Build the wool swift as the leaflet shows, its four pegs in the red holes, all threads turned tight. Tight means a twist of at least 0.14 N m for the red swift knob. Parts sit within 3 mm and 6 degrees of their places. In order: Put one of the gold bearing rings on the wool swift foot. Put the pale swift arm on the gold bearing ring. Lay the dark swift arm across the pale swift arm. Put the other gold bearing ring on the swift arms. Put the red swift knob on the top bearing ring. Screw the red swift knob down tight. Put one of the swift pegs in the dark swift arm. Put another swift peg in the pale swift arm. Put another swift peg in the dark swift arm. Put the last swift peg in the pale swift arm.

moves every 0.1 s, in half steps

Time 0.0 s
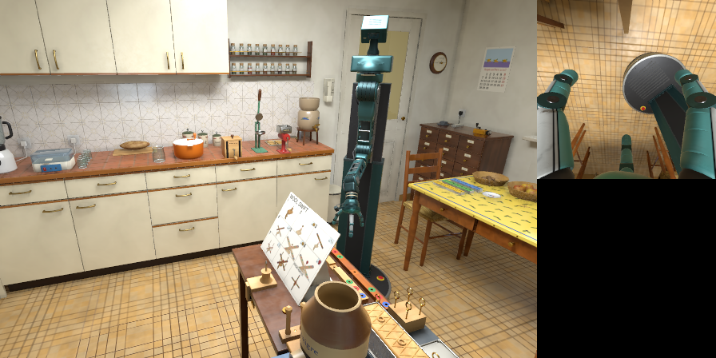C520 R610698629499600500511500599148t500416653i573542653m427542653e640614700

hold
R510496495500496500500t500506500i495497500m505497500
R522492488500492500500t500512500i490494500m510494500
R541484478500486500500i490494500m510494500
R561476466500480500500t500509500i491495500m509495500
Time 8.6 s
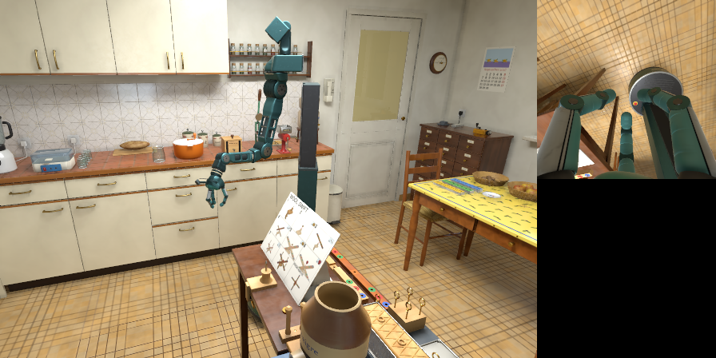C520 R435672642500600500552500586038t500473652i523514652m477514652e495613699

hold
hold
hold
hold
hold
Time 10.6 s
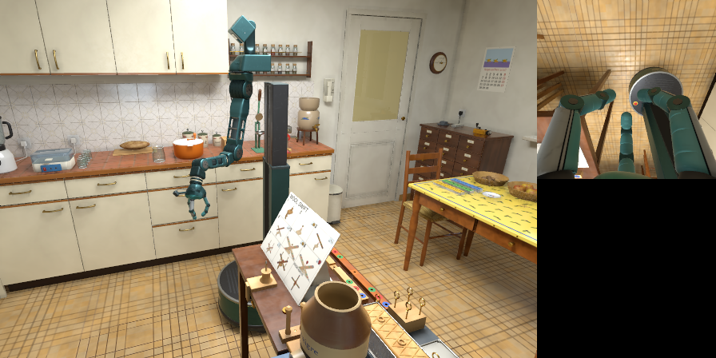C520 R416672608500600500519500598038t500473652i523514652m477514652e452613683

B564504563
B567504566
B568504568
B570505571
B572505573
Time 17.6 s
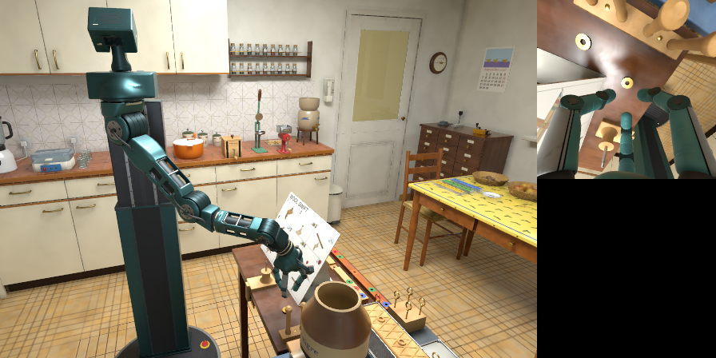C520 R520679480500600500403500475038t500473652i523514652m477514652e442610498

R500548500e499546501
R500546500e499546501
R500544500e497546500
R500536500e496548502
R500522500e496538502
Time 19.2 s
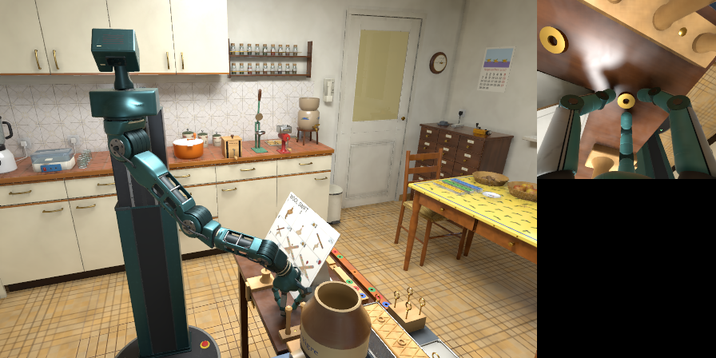C520 R520698480500600500403500475038t500473652i523514652m477514652e442623498

hold
hold
hold
Rt500505500i496498500m503498500
hold
Rt500505500
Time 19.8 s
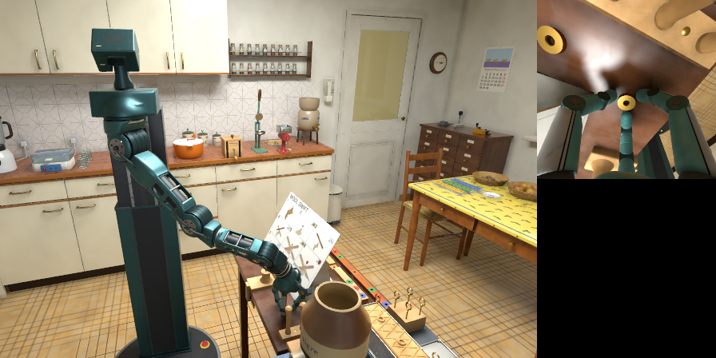C520 R520699480500600500403500475033t500476652i521512652m478513652e443623497

Rt500505500i496498500m503498500
Rt500505500i496498500m503498500
Rt500505500
R497504500t500502500i496498500m503498500
Rt500505498i495497498m505497498
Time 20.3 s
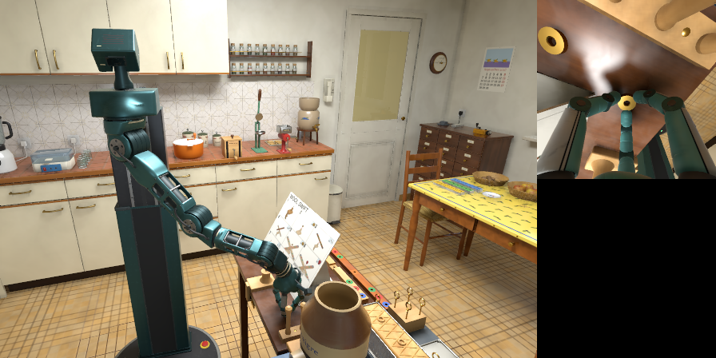C520 R520698480501600500403501475025t500481653i518510653m481511652e443623497

Rt500513493i484491491m516491491
Rt500521488i475485483m525485484
Rt500522487i473484481m527484482
Rt500521488i474485482m526485483
Rt500515492i479488486m521488487
Ri478487485m522487486
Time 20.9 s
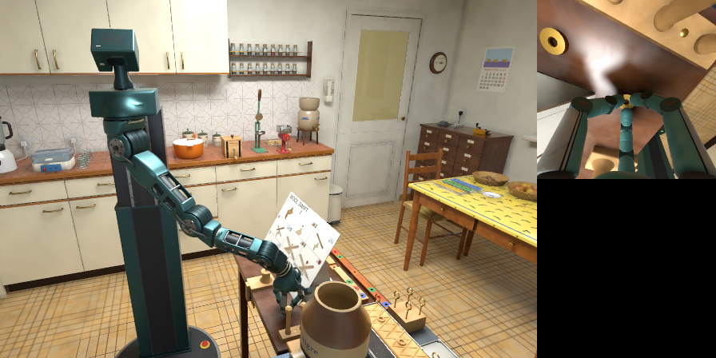C520 R520698480501600500403501476013t500487649i513507650m486508650e443623497

Rt500516491i477487484m523487485
R496500502
R496486502501498501500
R498462509500496500500
R492440520500494500500
R482430538500494500500
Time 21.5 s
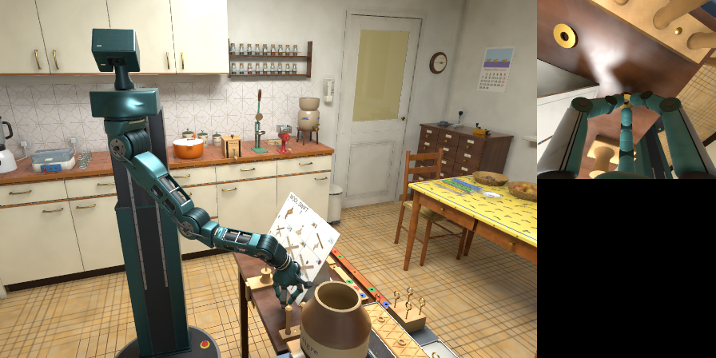C520 R519691482501600500404500473013t500487650i513507650m486508650e440626499

R473428554500494500500
R469432567501494501500
R467440575501494501500
R464448578500494503500
R461456584500494503500
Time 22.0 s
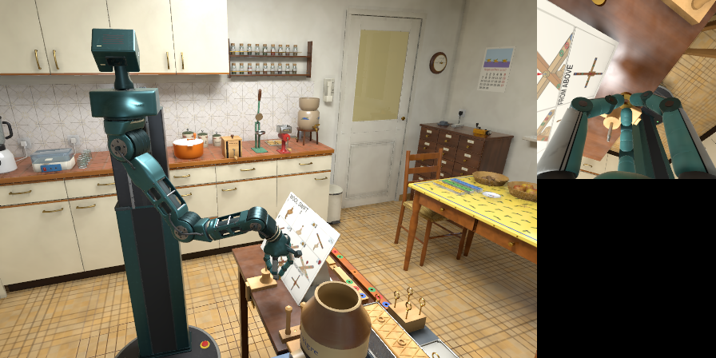C520 R511674499501600500405501468013t500487650i513507650m486508650e431634508

R461468581501494501500
R465482574501494501500
R473494559501494501500
R481500542
R490502523500498500500
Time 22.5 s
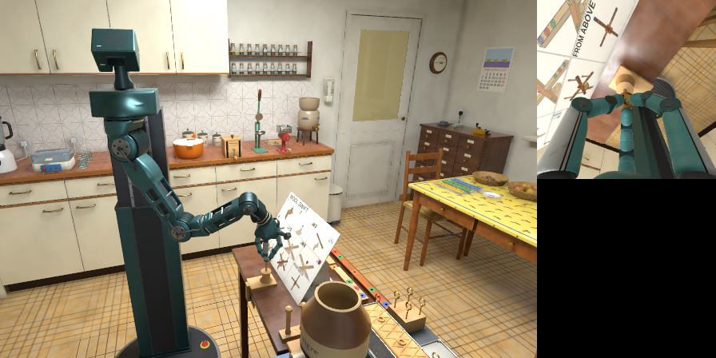C520 R503669516501600500407500463013t500487650i513507650m486508650e425638515

hold
hold
hold
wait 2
R499502501
R497504503
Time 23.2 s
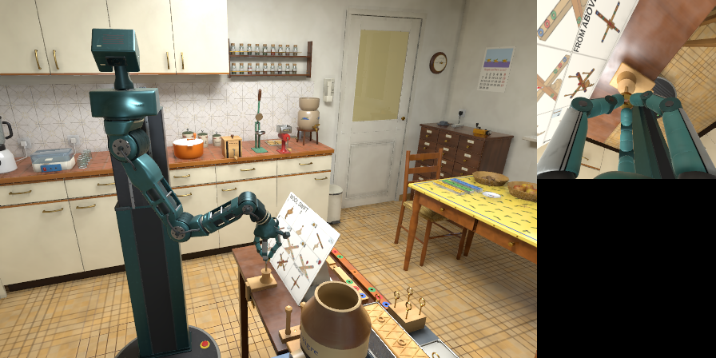C520 R502670518501600500407501463013t500487650i513507650m486508650e425638515

R496508502
R499512499
R500516500
R500520500
R500528500
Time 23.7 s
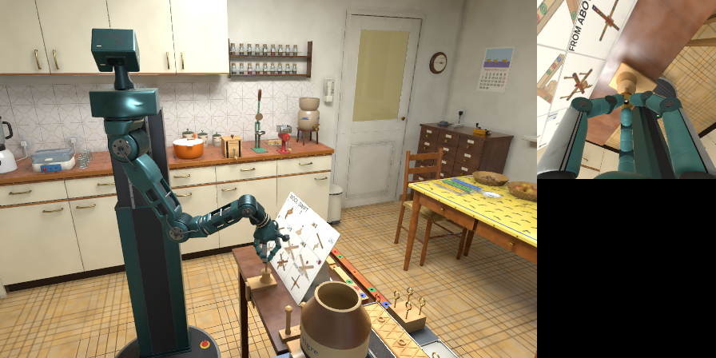C520 R502673518501600500407500463013t500487650i513507650m486508650e423639515

R500536500
R500538500
R500532500
R500522500
R500514500
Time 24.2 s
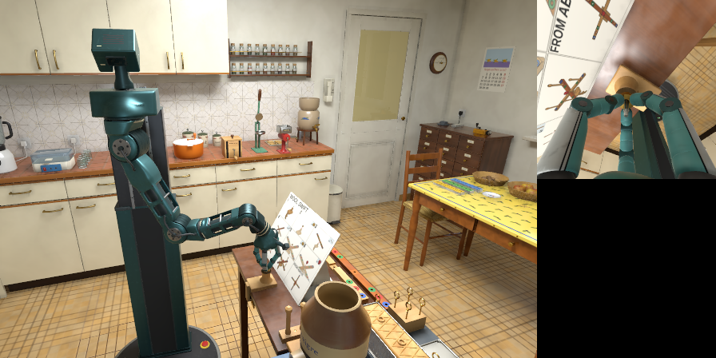C520 R502682518500600500407500463013t500487650i513507650m485508650e421640515

hold
hold
hold
Rt500514492i480488486m520488487
Rt500504497i490494494m510494494
Rt500493502i503502501m498501501
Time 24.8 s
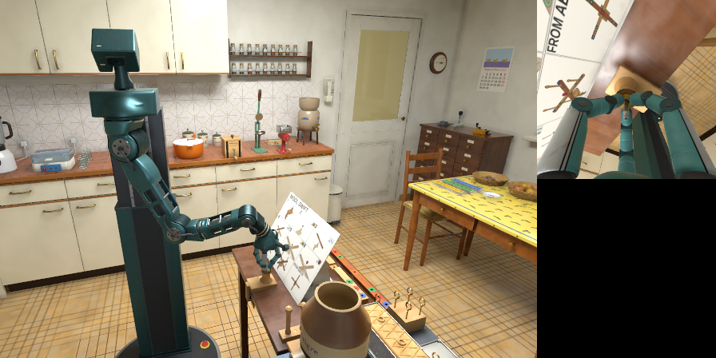C520 R502683518501600500407500463013t500487650i513507650m485508650e421640515

Rt500489502i508505502m493504502
Rt500487504i510506503m492504503
Rt500493502i508504502
Ri503502501m498501501
hold
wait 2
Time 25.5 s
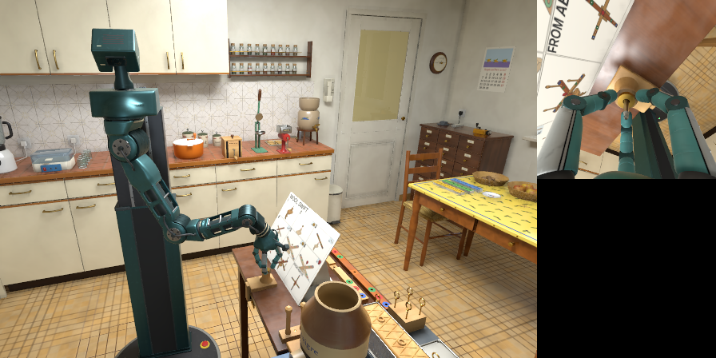C520 R502683518501600500407501463033t500475653i522512653m479512653e421640515

R500484497500502500500t500495500i504502500m496503500
R498464490500504500500t500490500i509505500m491505500
R494448471500510500500t500489500i510506500m490506500
R490440445500514500500
R488436424501516501500
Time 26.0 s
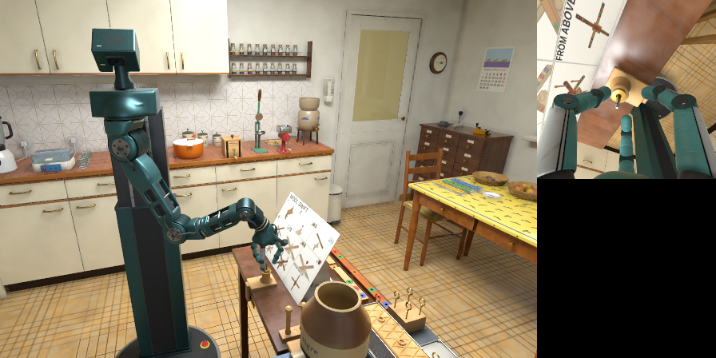C520 R501673512501600500405501469054t500464653i530518653m470517653e422639513

R486438414501516501500
R485440410499516501500
R486438409499518501500
R485438410499518501500
R485438410499518501500
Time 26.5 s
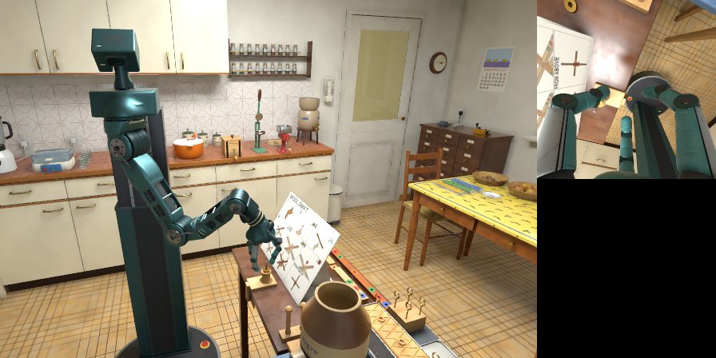C520 R497656488501600500401501484057t500463653i532518653m468518653e427636503

R486438409500518500500
R486438409501518501500
R486438409500518503500
R485440410499518501500
R485440410499518501500
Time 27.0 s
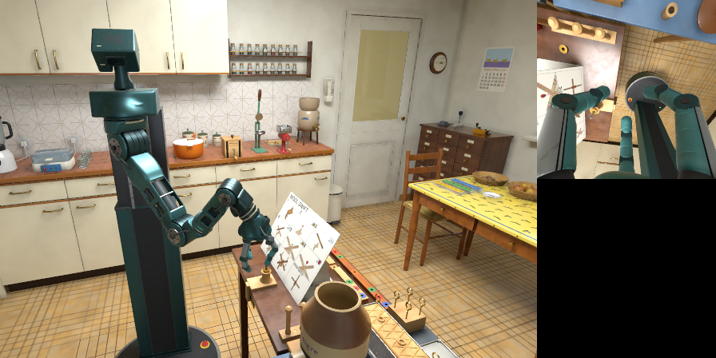C520 R493640464500600500400500501057t500463653i532518653m468518653e434627489

R485438410500518500500
R486438409500518500500
R485440410500518500500
R485444419499516501500
R488452430497514500500
